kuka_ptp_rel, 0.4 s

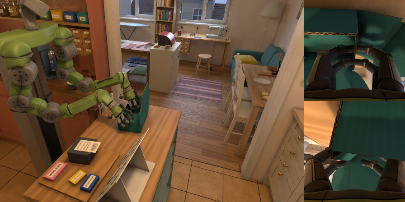R joints -27 -21 60 71 -6 -80 -44, 607 -56 59, 77 -11 -63, 0 99 -16, 39, tips 19 -28 130, 18 26 130, -18 25 130, -18 -27 130. L joints -6 -12 63 65 31 -107 -50, 603 151 44, 46 0 -89, 0 100 0, 0, tips 19 8 130, 18 -6 129, -18 -5 129, -18 5 129. Torso joints 723. Base. Camera 883 -1007 808, -13 85 -51, 98 17 3

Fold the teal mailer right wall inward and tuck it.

R: PTP_REL {A1 0.03, A2 0.52, A3 0.04, A4 -0.42, A5 0.17, A6 -0.21, A7 0.08}
R: GRIP(0.0)
R: SET_thumb({thumb_x -0.3, thumb_y 18.2, thumb_z -8.4})
R: SET_index({index_x 0.0, index_y -25.2, index_z -13.5})
R: SET_middle({middle_x 0.0, middle_y -24.9, middle_z -13.5})
R: SET_ring({ring_x 0.0, ring_y 25.8, ring_z -16.7})
L: PTP_REL {A1 0.19, A2 3.64, A3 1.29, A4 -5.26, A5 3.25, A6 -5.82, A7 2.69}
L: GRIP(0.1)
